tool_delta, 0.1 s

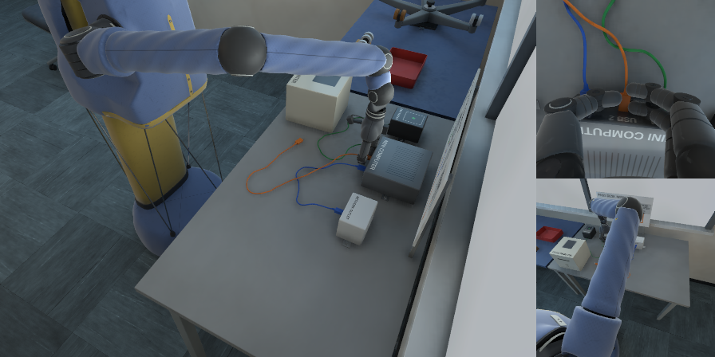R 327 934 965, -1 100 -2, 43 2 90, 7, tips 0 -17 158, 15 10 160, -15 15 160. Base. Camera 976, -1 73 68, 100 1 0

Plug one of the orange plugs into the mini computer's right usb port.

R493499500500500500493t500511493i500490494m500489495 B500500500
